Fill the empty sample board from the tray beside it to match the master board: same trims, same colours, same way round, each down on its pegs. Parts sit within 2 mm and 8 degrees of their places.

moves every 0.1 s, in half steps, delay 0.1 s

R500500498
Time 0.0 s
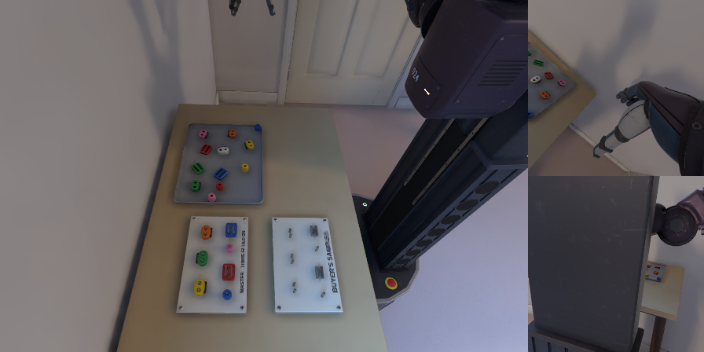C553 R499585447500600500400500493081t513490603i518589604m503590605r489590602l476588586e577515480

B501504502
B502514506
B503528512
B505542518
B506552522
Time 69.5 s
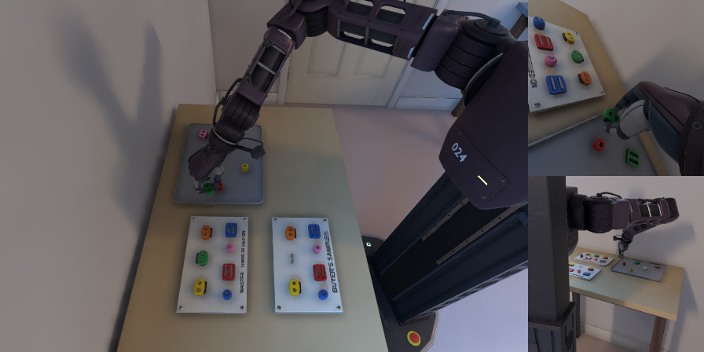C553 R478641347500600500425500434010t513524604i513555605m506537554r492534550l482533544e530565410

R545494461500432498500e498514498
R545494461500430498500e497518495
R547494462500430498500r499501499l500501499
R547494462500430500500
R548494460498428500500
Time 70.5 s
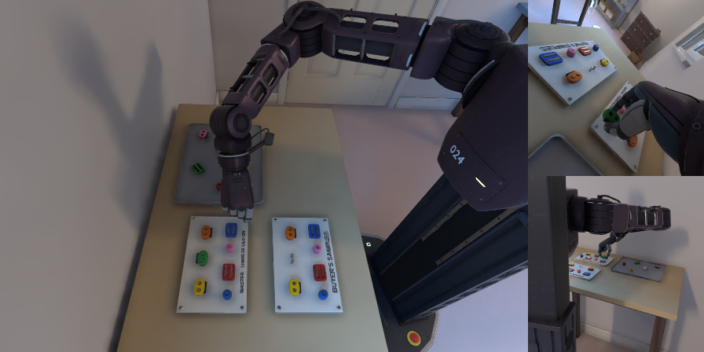C553 R500640329500600500528500404010t513523604i514555605m506538553r491536547l482535543e526574400

R547500462500430500500
R545502463500430500500e480508440
R547502462500430500500e480500431
R545502461502432500500e485498434
R547502462500432500500e483494424
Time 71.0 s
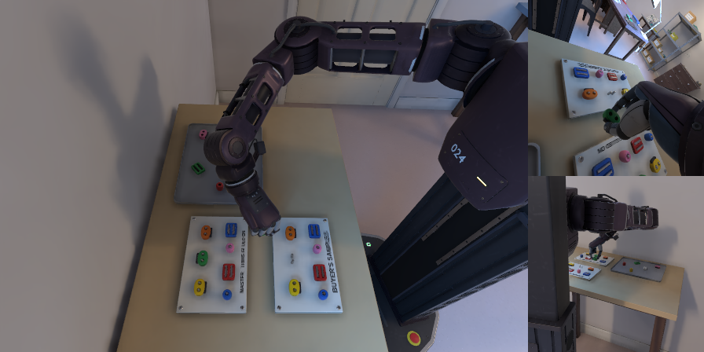C553 R510640320500600500576500435010t513523604i514555605m506538553r491536547l482535543e522576386

R547504462500432500500t502514496i501485495e486480420
R545504463500434500500e487466412
R540504467502438500500e493464413
R536506470502446500500e499480427
R529506477500458500500e502494445
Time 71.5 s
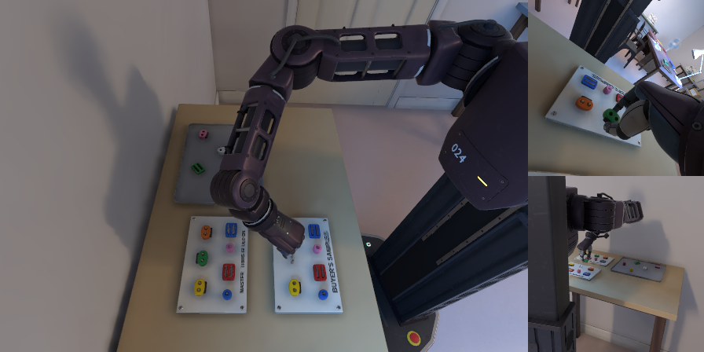C553 R521641312500600500599500483010t513523604i513555605m506538553r491536547l482535543e519570367

R523508484500470500500
R514504492500484500500
hold
hold
hold
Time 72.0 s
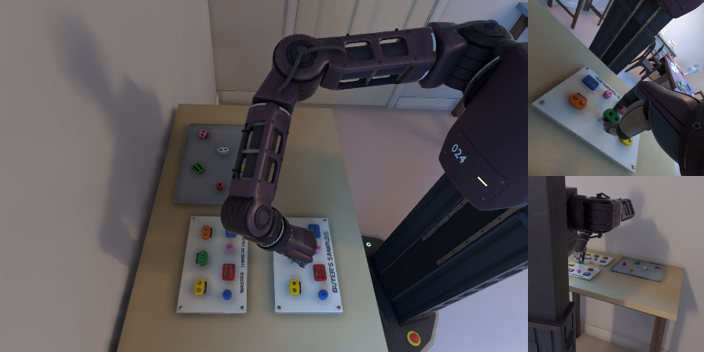C553 R524642309501600500600499501010t513523604i513555605m506538553r491536547l482535543e520571362

R500508498500494502500
R500518498500490500500
R500522498500490500500
R500518498
R500516498
R502516498
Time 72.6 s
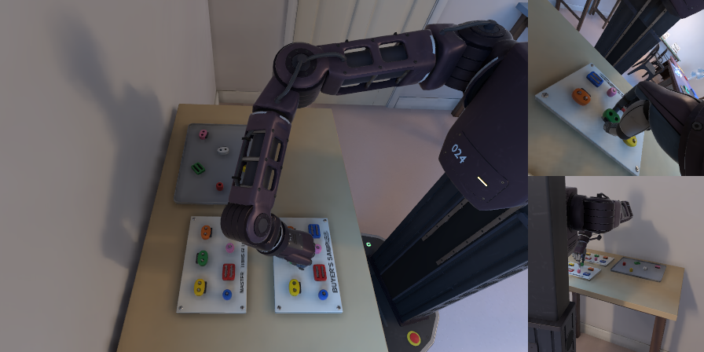C553 R524646309501600500600499507010t513523604i513555605m506538553r491536547l482535543e520574360

R502514498
R502512498
hold
hold
hold
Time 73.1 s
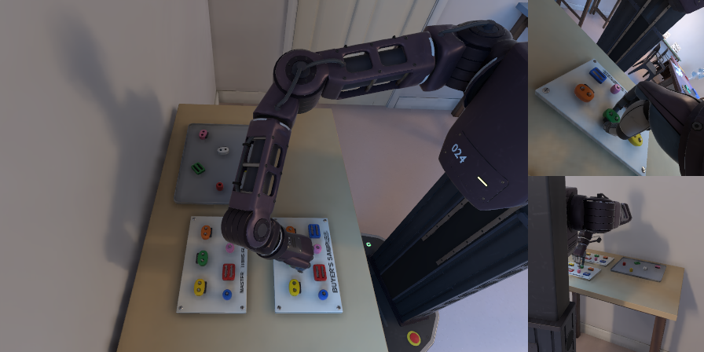C553 R524649309501600500600499507010t514523604i513555605m506538553r491536547l482535543e520576359

Rt500511497i502489497
Rt500504499i501496499
Rt500499500i500501500
R502498500t500497500i500503500
R502492500t500495500i500505500
R502482500t500494500i500506500m500499504r500500501l501498502
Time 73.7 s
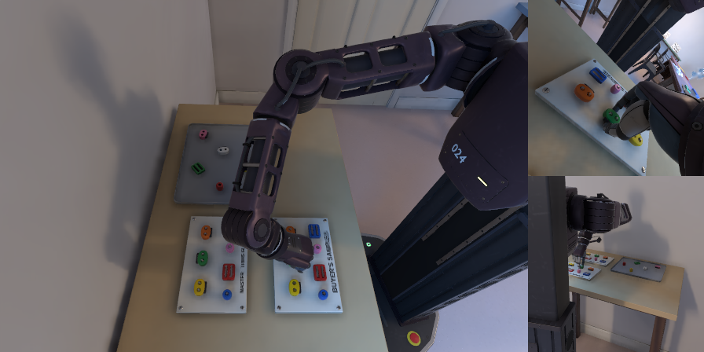C553 R524649309501600500600499507014t513521604i513557605m506538553r491536547l482535543e520575359

R502468498t500496500m500498506r500498505l501498503e497472504
R502460500500502500500i500502500m500499507l500499504
R502458511500514500500t499500500m500500505r500499502l500499503e495458528
R501460527500530500500m500500504r500500502e494460556
R498458544500550500500l500500501e495460586
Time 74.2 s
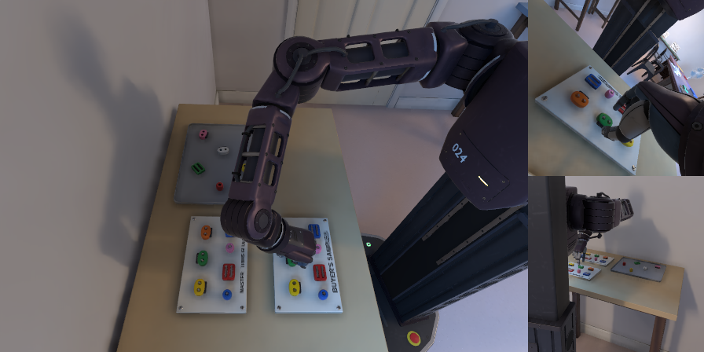C553 R524641310500600500600500501021t513516604i513562605m506536560r491534552l482533547e519568364

R498456559500562500500l501500501
R497456564500570500500r500500502l501500501
R499458565500572500500l500500501e521460620
R499460565500572500500r500500502l500500501
R499464563500570500500l500500501
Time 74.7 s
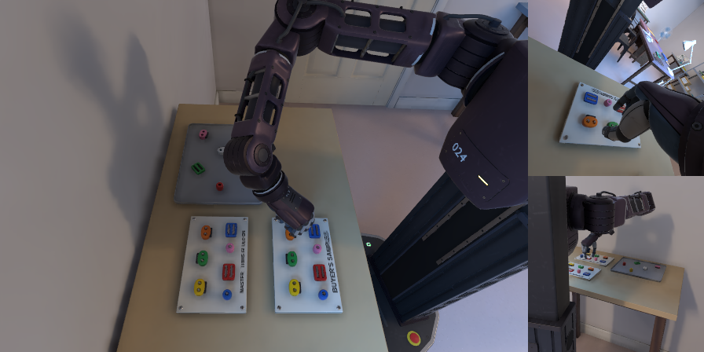C553 R523631324499600500587500451020t512517604i513562605m506536562r491534554l482533549e523558392

R497466564500572500500
R497470564500572498500e556488607
R497472562500572500500e566496609
R499474563500568500500e571504602
R500478557500564500500e570508588
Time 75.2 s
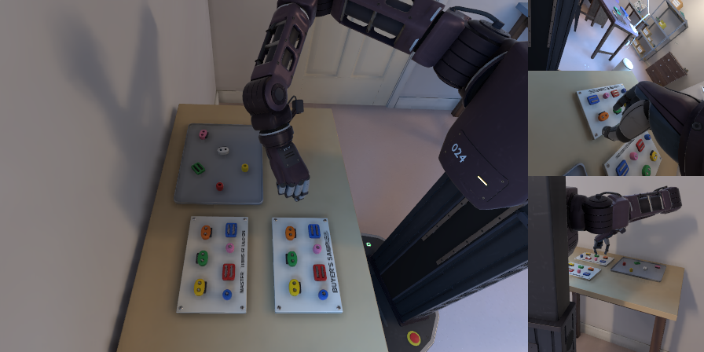C553 R522624340499600500545500411020t512517604i513562605m506536562r491534555l482533549e536555417

R499484551500556498500e564514572
R500492536500544500500e550514552
R497498526500532500500e538514537
R500500512
hold
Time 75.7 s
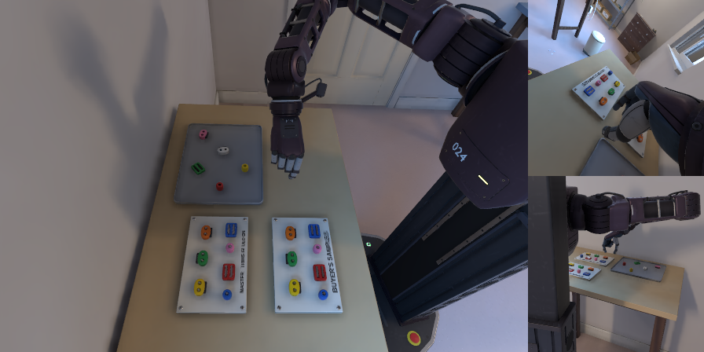C553 R521621350500600499508499400020t512517604i513562605m506536562r491534555l482533549e547558429

R500500498
R500500498
hold
R502500498500502500500
hold
hold
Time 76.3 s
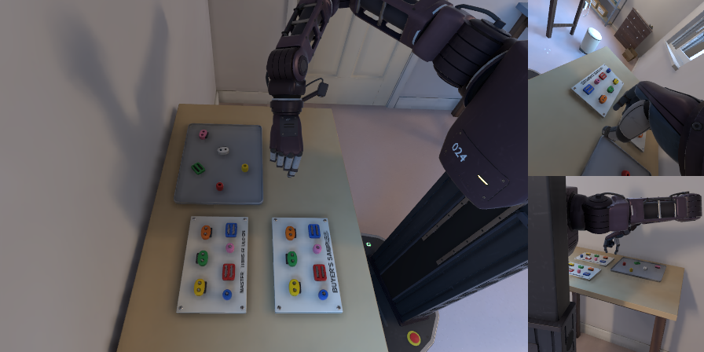C553 R521622350500600499506499400020t512517604i513562605m506536562r491534555l482533549e548558429

R500498498
hold
hold
hold
hold
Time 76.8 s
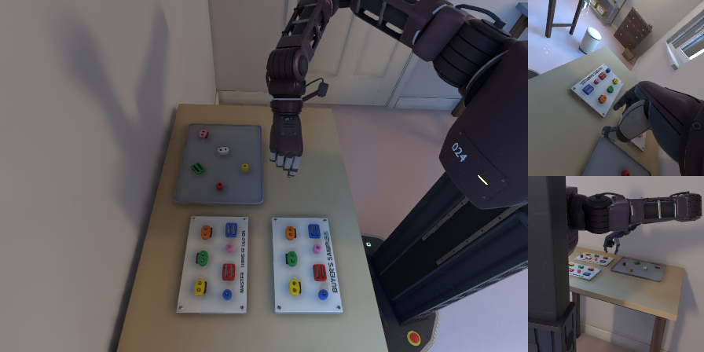C553 R521621350500600499506499400020t512517604i513562605m506536562r491534555l482533549e548558429

hold
hold
hold
hold
hold
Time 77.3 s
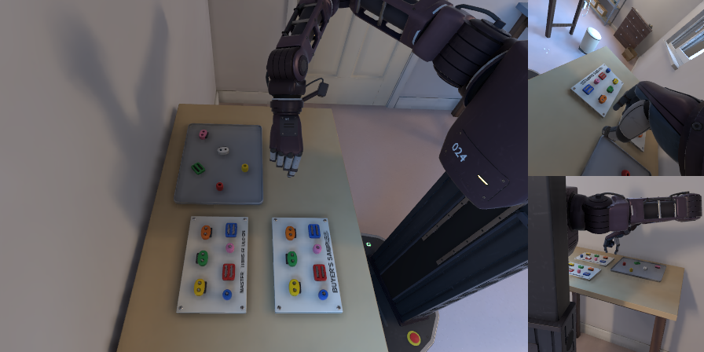C553 R521621350500600499506499400020t512517604i513562605m506536562r491534555l482533549e548558429

done
